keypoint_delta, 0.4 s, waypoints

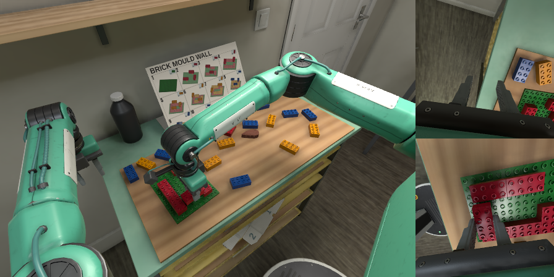R -66 540 328, 3 100 2, -61 1 79, 30. L -360 490 358, 0 100 0, 79 1 62, 44. Camera 600, -3 70 72, 100 4 0

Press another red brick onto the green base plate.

R498505499496500509508500493 L500500500
